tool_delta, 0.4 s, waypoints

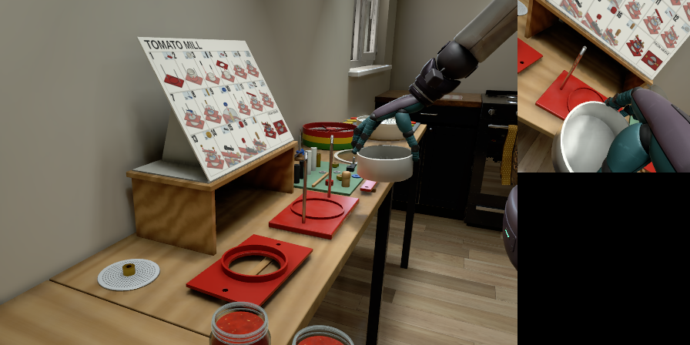R 274 221 886, -7 100 -3, -88 -4 47, 96, tips 15 -21 119, 21 107 124, 4 109 124, -12 104 122, -28 102 103. Base. Camera 395, 0 29 96, 100 0 0

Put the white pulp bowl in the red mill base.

R499500500500500500500t498509503i499494502m501496501r500498500l500500500 B500504500
